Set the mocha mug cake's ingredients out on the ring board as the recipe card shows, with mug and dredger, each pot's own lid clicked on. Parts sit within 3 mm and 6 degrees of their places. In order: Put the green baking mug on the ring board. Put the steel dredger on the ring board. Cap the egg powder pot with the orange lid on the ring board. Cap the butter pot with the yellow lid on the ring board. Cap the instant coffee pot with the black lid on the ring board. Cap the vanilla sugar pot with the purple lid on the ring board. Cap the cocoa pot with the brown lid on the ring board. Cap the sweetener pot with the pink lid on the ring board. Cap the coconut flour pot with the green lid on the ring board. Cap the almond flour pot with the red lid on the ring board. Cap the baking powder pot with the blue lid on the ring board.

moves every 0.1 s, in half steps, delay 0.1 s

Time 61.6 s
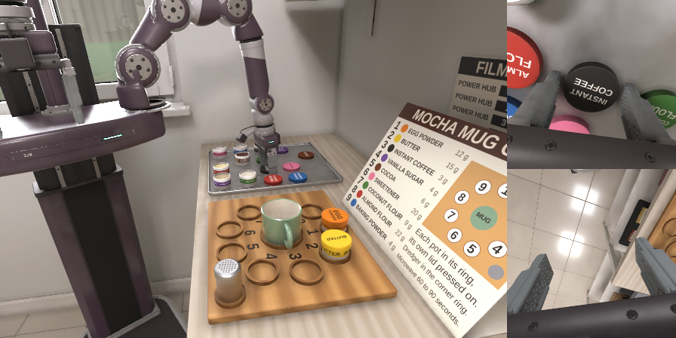C524 R417535359500600500579500561094e363444387 L506612483507600502466500594068e485488475

L498500499500500500460
L498500499500500500490
L498500499500500500490
L498500499500500500490
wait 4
L500476500
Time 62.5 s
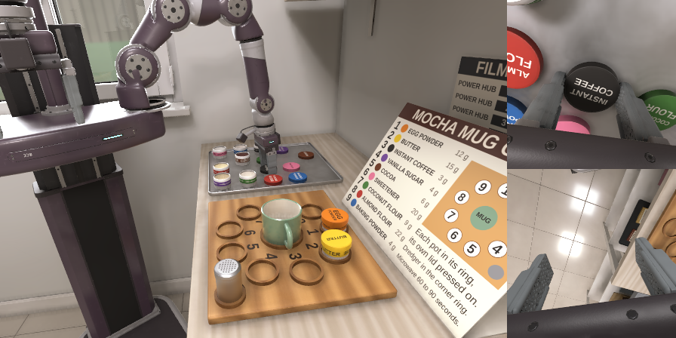C524 R417535359500600500579500561094e363444387 L506612483506600502466500594058e485488475

L498450504500498500500
L495434522500492500500
L491432543500486500500
L488456568500480500500
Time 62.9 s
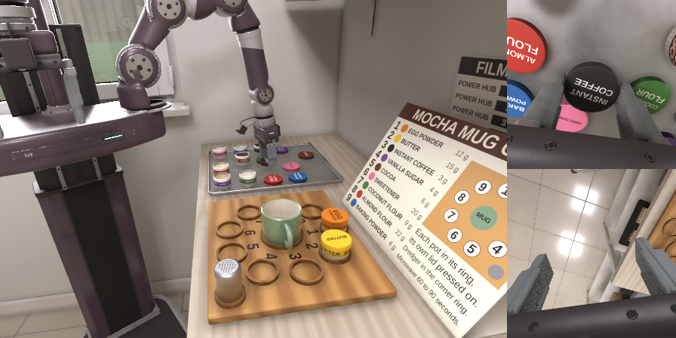C524 R417535358500600500579500561094e363444387 L506601487507600503462500593058e478478477

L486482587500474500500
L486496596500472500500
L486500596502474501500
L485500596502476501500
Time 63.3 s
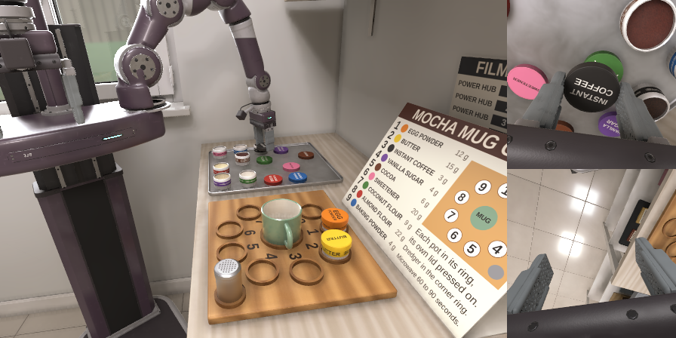C524 R417535359500600500579500561094e363444387 L504597505506600503446501584058e474479488

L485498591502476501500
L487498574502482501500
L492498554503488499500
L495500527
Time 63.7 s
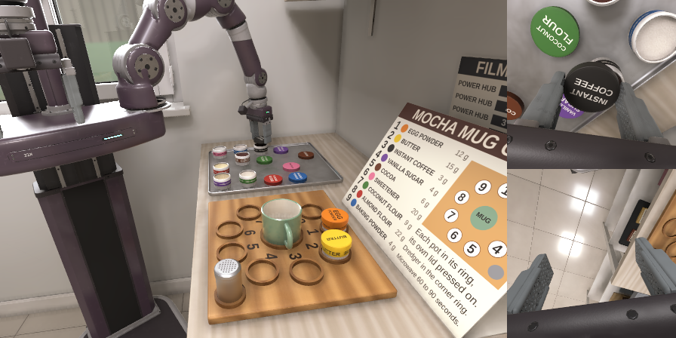C524 R417535359500600500579500561094e363444387 L501597523505600504434500575059e471482497

hold
L500498500
L500496500500498500500
hold
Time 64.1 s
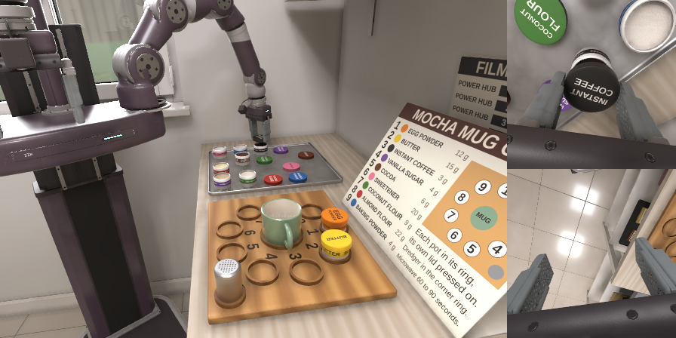C524 R417535359500600500579500561094e363444387 L501597525505600505432500574058e470482497

L498498499500500500500
L499502497
L497518496
L497532496
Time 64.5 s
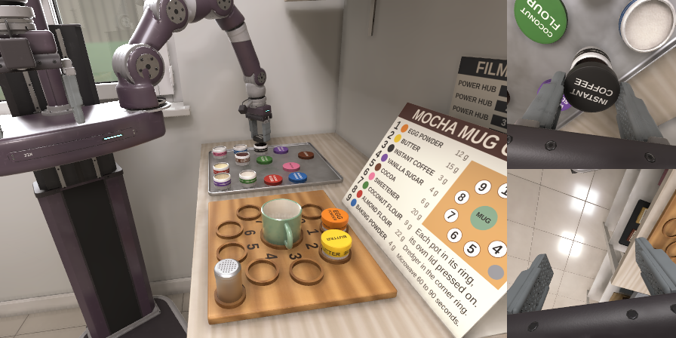C524 R417535359500600500579500561094e363444387 L501598525505600505432500573058e471483498

L496532498
L496524498
L498520499
L499518497
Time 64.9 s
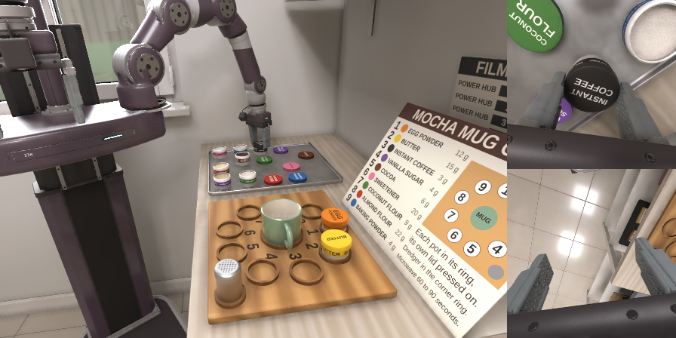C524 R417535359500600500579500561094e363444387 L501604525505600505432500573058e472487499

L499518497
hold
hold
L499478497
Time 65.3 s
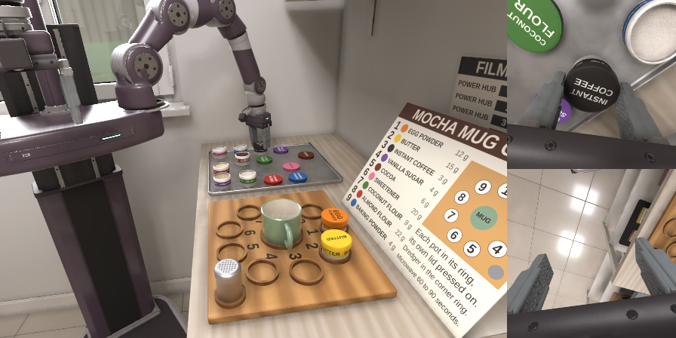C524 R417535358500600500579500561094e363444387 L501604525505600505432500573058e473488499

L499436497
L502400501
L496388494
L499396470500506500500
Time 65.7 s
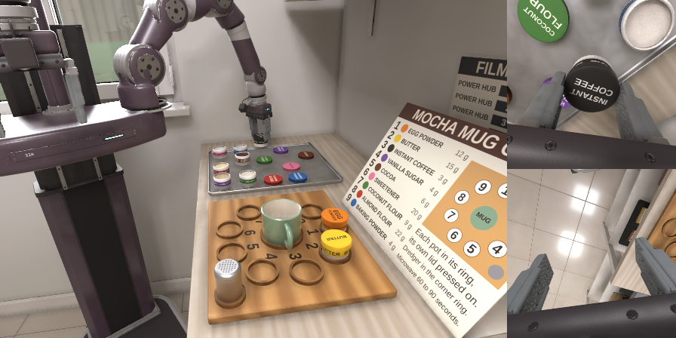C524 R418535359500600500579500561094e363444387 L501590525505600505432500573058e467474494

L504416444500512500500
L511450418499520502500
L512482398497526501500
L512496389498530499500
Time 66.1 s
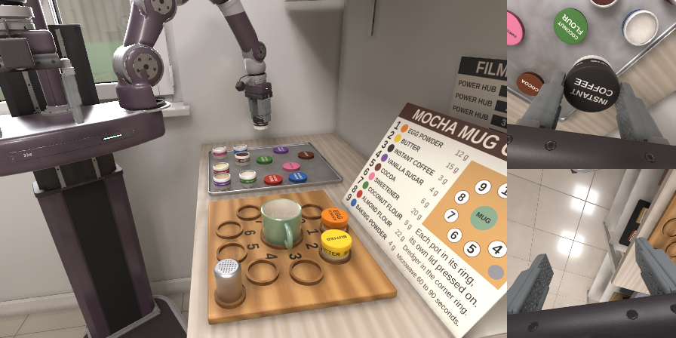C524 R417535359500600500579500561094e363444387 L502575511506600505441499581058e464464482

L511496387498532499500
L509496386498532499500
L509496386499534502500
L511496387499536502500
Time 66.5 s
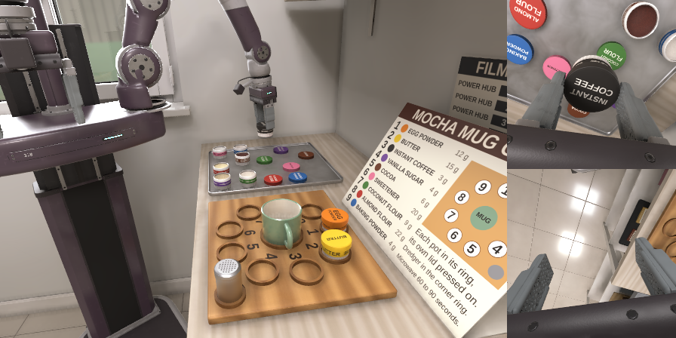C524 R417535359500600500579500561094e363444387 L505576487507600504461499592058e466461469

L509498386498536499500
L509498386496538498500
L509498386497538501500
L509496386497538501500
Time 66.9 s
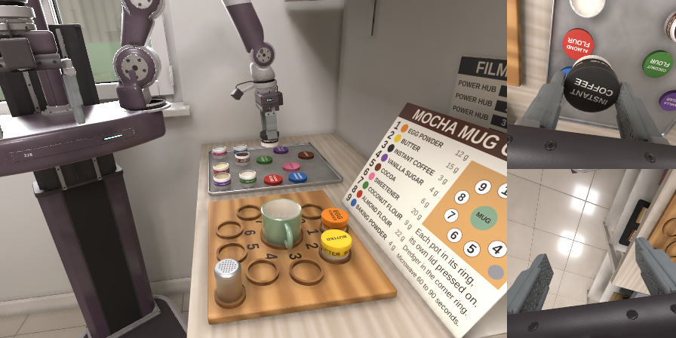C524 R417535359500600500579500561094e363444387 L508576463507600502488499599058e467460456

L509496386498538499500
L509498387498536499500
L509498387498536499500
L509496386498534499500
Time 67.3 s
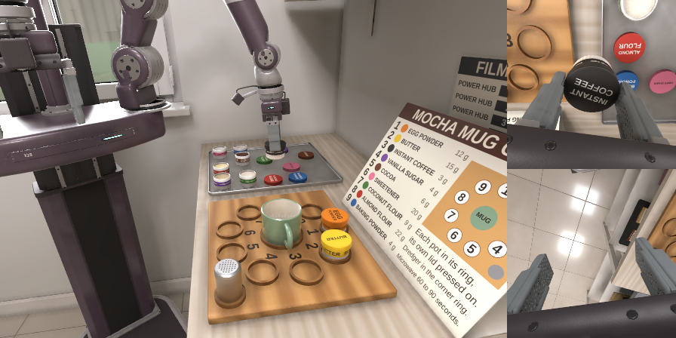C524 R417535359500600500579500561094e363444387 L510576439507600500515499599058e469461443

L508496385497534501500
L509496387497532501500
L508498389497530501500
L509498387496528498500
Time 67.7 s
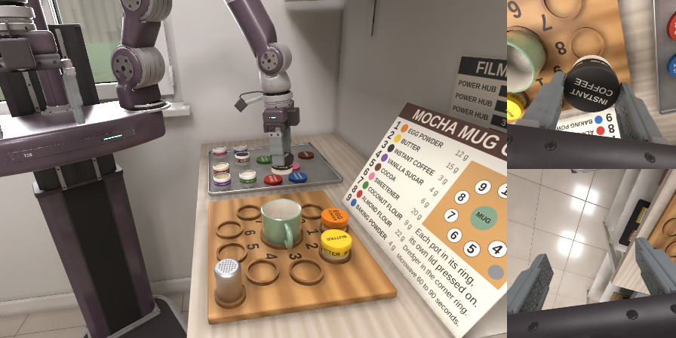C524 R417535358500600500579500561094e363444387 L513576414506600499539499592058e470465431

L509496387496526498500
L509496387498524499500
L509498387498524499500
L509496387498522499500
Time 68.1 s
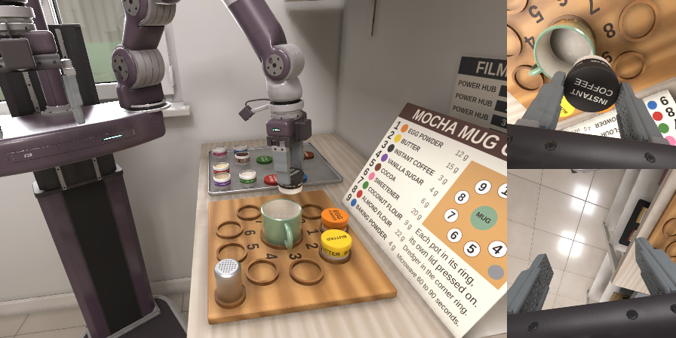C524 R417535358500600500579500561094e363444388 L515576390506600497556499583058e471472418

L509498390498520499500
L509504390498518499500
L507516398498516499500
L504550428498512499500
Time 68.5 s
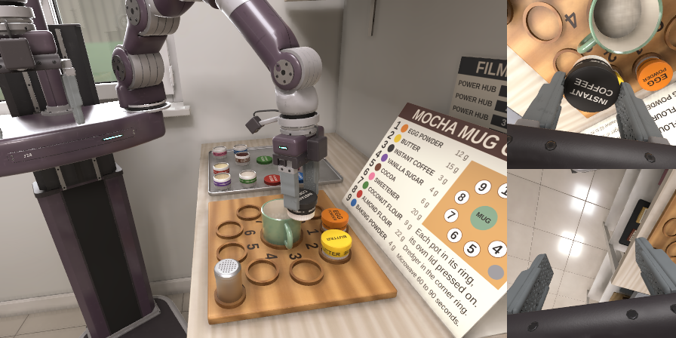C524 R417535358500600500579500561094e363444388 L518577366505600496567499574058e473484405

L501582462
L500582487496502498500
L498562499
L496532503
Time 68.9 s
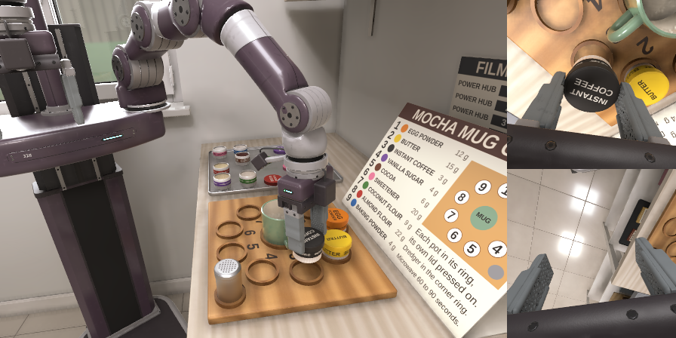C524 R417535358500600500579500561094e362444388 L519593358505600495570500572058e476497400

hold
hold
hold
hold
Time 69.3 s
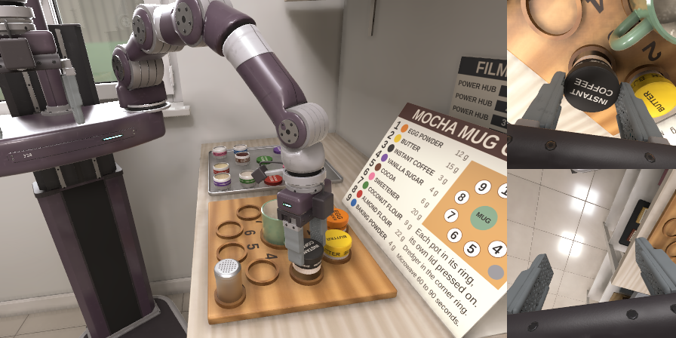C524 R417535358500600500579500561094e363444388 L518596358505600495570500572058e476498400

L498510499
L497520501
L499520502
L499516502
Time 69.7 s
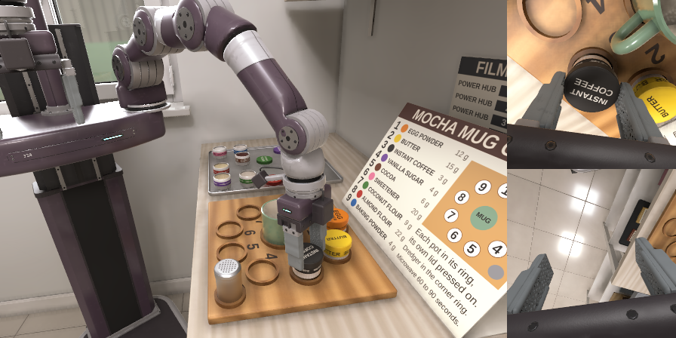C524 R417535358500600500579500561094e363444388 L519599358505600495570500572058e476500400

L497508501
hold
hold
L497500501500500500510
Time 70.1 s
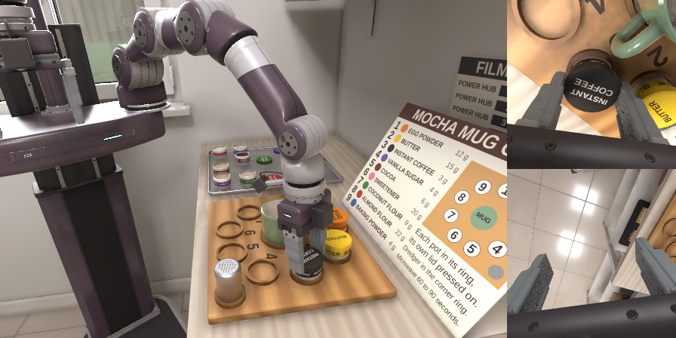C524 R417535358500600500579500561094e363444388 L519600358506600495570500572058e476501399

hold
hold
hold
L499480502
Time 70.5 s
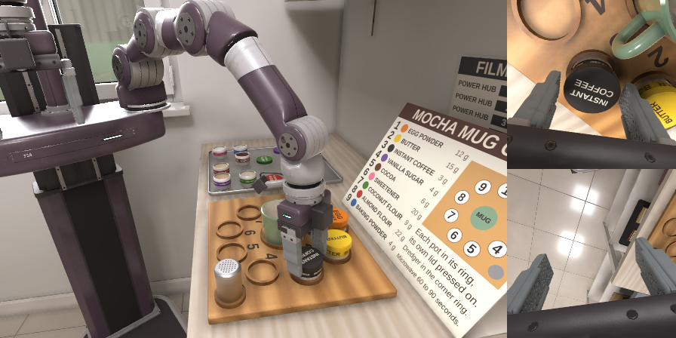C524 R417535358500600500579500561094e363444388 L519601358506600495570500572068e476501399

L498450504
L498432521500502500500
L498434555500506500500
L499454585501506503500
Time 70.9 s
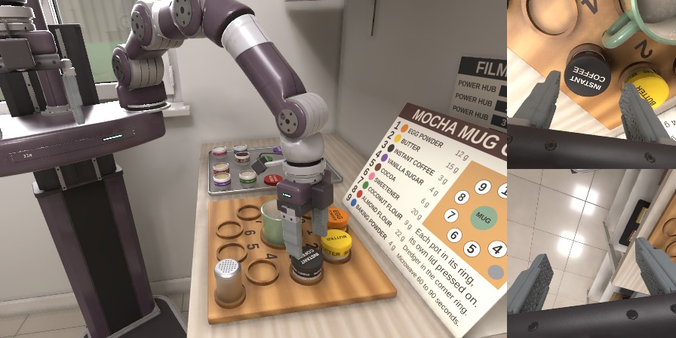C524 R417535358500600500579500561094e363444388 L519589363506600495571500570068e475490404

L501478604501506503500
L500494613504508502500
L500498614
L500498614502504501500
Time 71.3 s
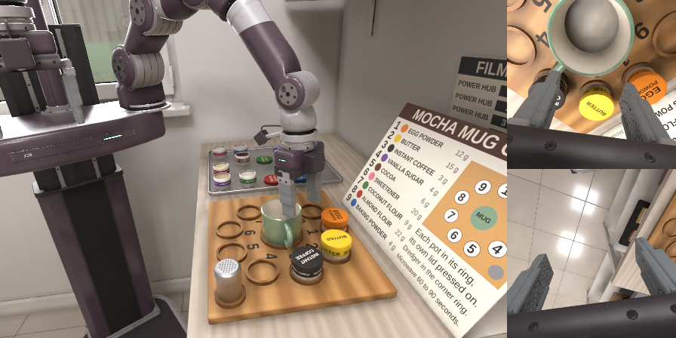C524 R417535359500600500579500561094e363444387 L519586387504600495575500567068e477480417

L499498616502504501500
L499498616
L500498614504500500500
L500498614
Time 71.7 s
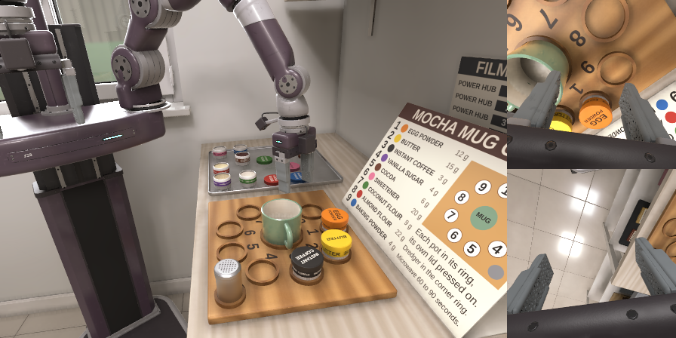C524 R417535359500600500579500561094e363444387 L519586411504600495576500565068e478474430

Re500502500 L498498614504498502500e514484561
L498498614504496502500
L500500614504496502500
L499500616504496502500
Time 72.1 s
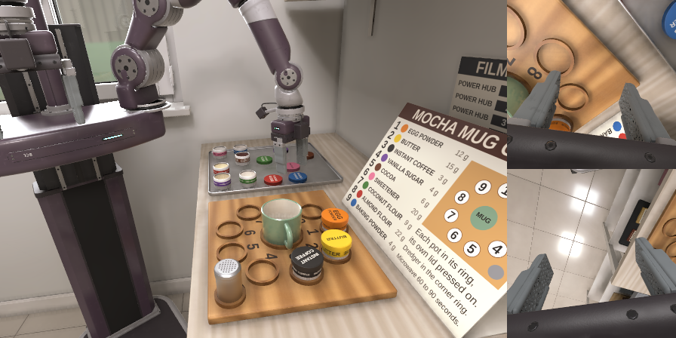C524 R417535358500600500579500561094e363444387 L520586436502600496575501567068e480472444

L497498615503494499500
L497498615503494499500
L498498614504494502500
L500498614
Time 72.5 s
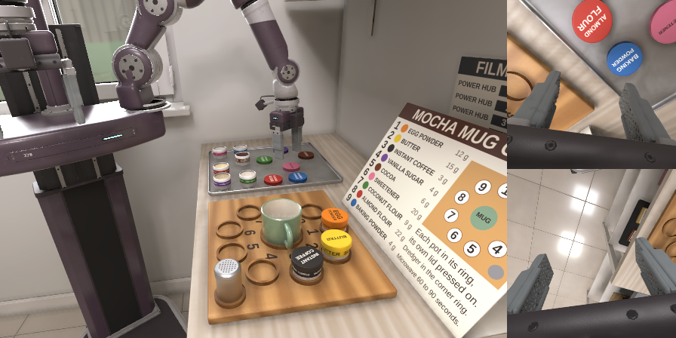C524 R417535359500600500579500561094e363444387 L520586461502600497572501570068e481472459

L500498614504496500500
L500500614
L498500614502498501500
L497498615502498501500
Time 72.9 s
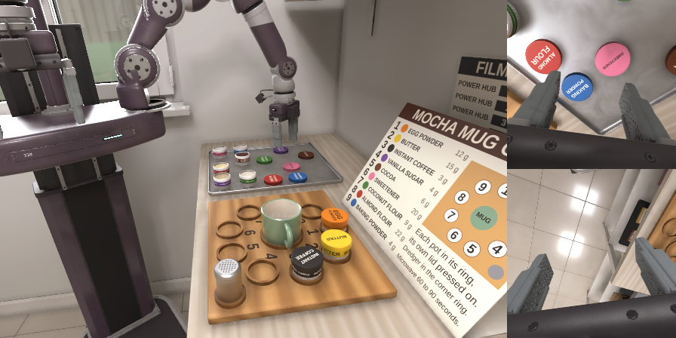C524 R417535359500600500579500561094e363444387 L520586485501600498570501571068e480474473

L499498616504498502500
L500502614504500502500
L500504614504502500500
L498516609504504500500
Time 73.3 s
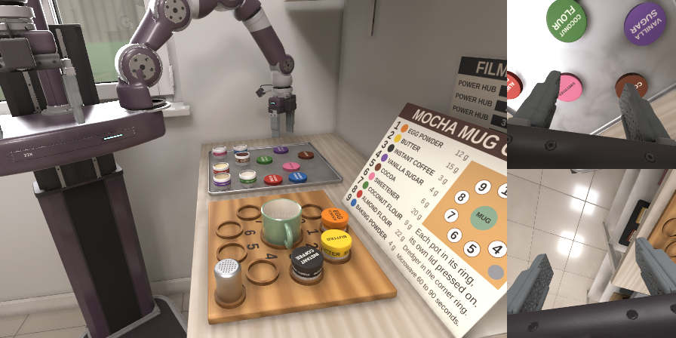C524 R417535359500600500579500561094e363444387 L520587510500600499570501571068e479480486

L497536602502506501500
L499550580
L499556546503502499500
L499542520
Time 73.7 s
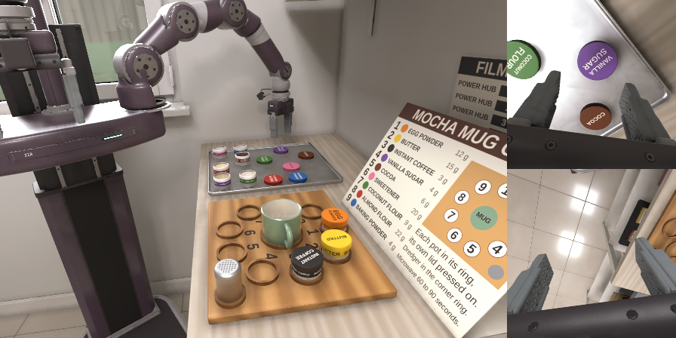C524 R417535359500600500579500561094e363444387 L521597527500600499572501569068e480492497

L497520505
hold
hold
hold
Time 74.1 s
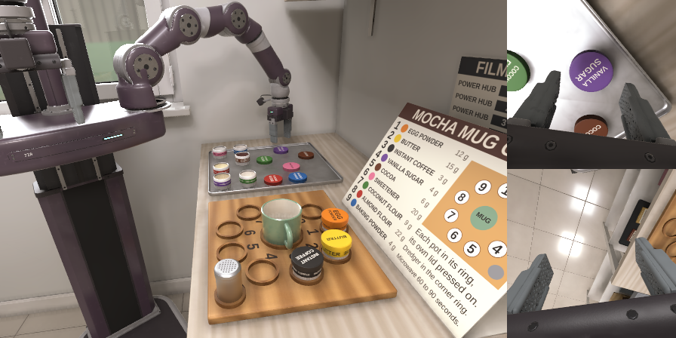C524 R417535359500600500579500561094e363444387 L520599528500600500572500569068e481494497

L500524500
L499550497502502501500
L498556495
L499546497
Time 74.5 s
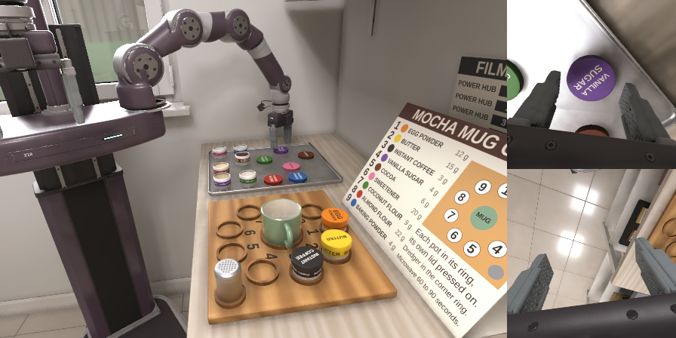C524 R417535359500600500579500561094e363444387 L521608527499600500573500568068e483501498

L498526499
hold
L496500498500500500460
L498500499500500500460
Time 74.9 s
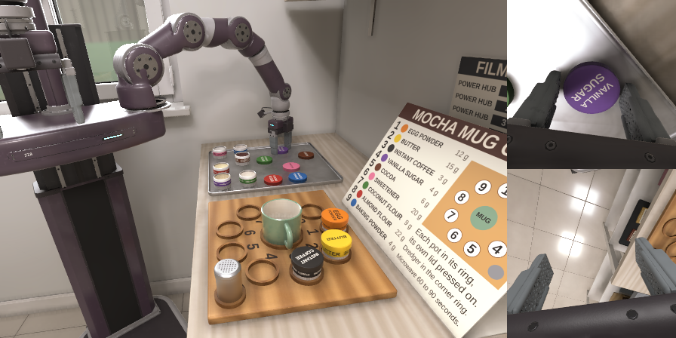C524 R417535359500600500579500561094e363444387 L520611527500600500573500568058e483504499

L500500500500500500460
L500500500500500500490
L500500500501500498490
L500500500501500498490
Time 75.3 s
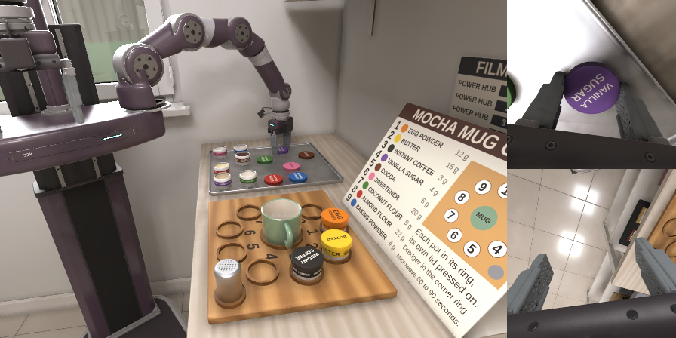C524 R417535359500600500579500561094e363444387 L520611527500600500573500568058e483504499

hold
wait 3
L495474493501498498500
L487448482
L469438459500494500500
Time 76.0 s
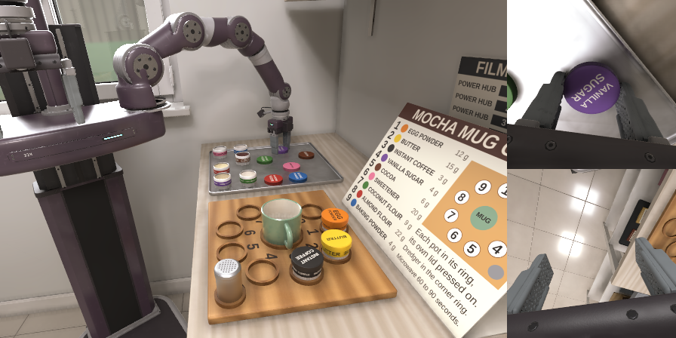C524 R417535359500600500579500561094e363444387 L520608526501600501573499569058e482498497

L452444437499492502500
L441458422499492502500
L438474416499492502500
L438486416497492501500
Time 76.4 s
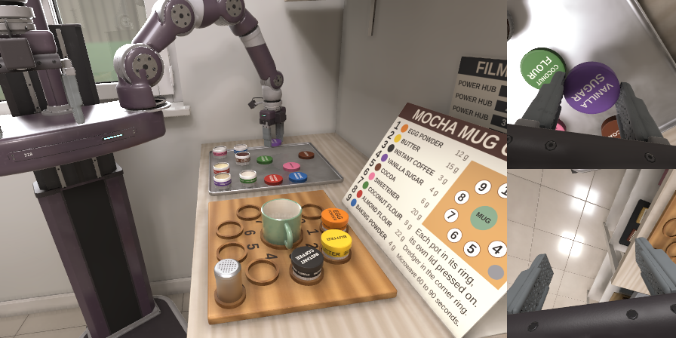C524 R417535359500600500579500561094e363444387 L510598512501600501569498573058e477482489

L438492416497492501500
L436496415499494502500
L434496414499496502500
L435496412
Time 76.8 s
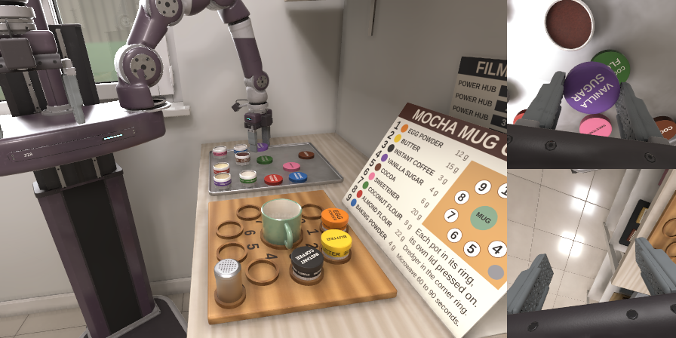C524 R417535359500600500579500561094e363444387 L496597494500600501565499576058e473475480

L435498412
L436498415497504501500
Re500502500 L436498415497508501500e507488456
L436498415499510502500
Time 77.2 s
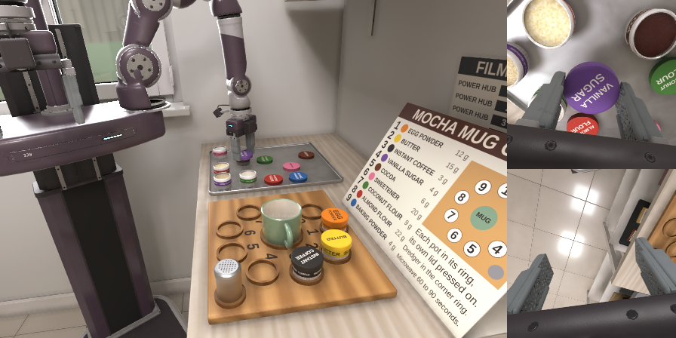C524 R417535359500600500579500561094e363444387 L482597476501600500566499575058e473471470

L438498419502514501500
L447498432500516500500
L460498450497514501500
L480498474
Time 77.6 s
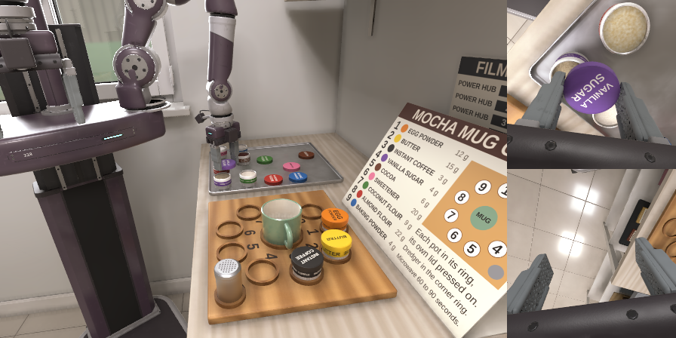C524 R417535359500600500579500561094e363445388 L471597460500600501573499568058e473471459

L492498494
L497498501
hold
hold
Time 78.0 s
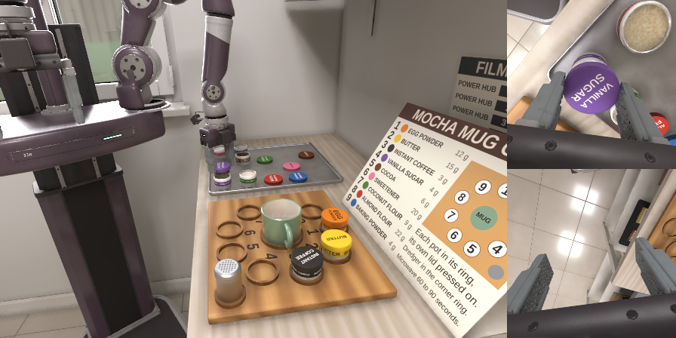C524 R417535359500600500579500561094e363445387 L469597458500600500574500567058e473471458

hold
L499498497
L499500497
hold
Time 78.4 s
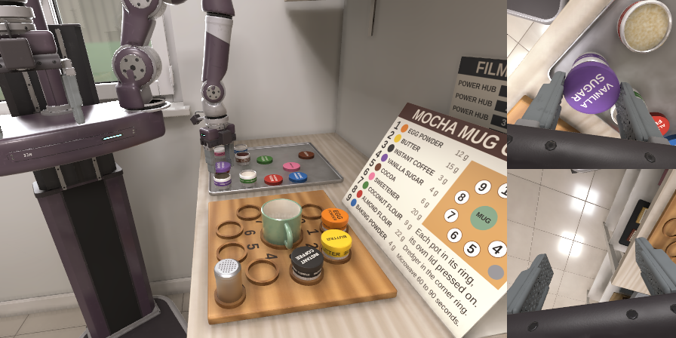C524 R417535359500600500579500561094e363445387 L469597458500600500575500567058e473471458

hold
hold
L496516498
L497532496
L497532496
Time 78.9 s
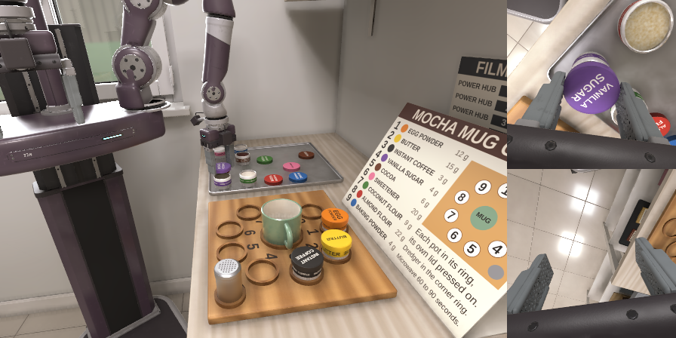C524 R417535359500600500579500561094e363445388 L469600457499600500575500567058e476475458

L498524499
L498520499
L498516499
L498512499
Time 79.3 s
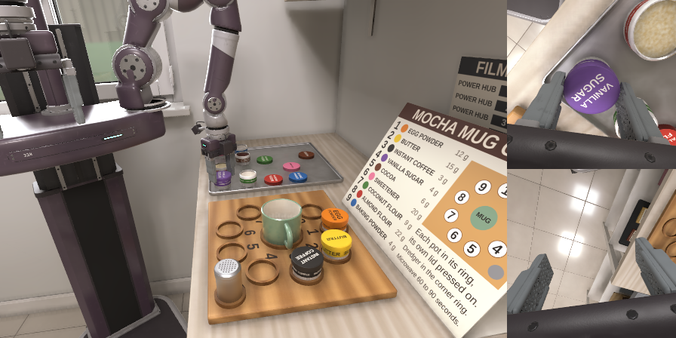C524 R417535359500600500579500561094e363444387 L469605457500600500575500567058e478479458

hold
hold
L499478497
L503442490500498500500
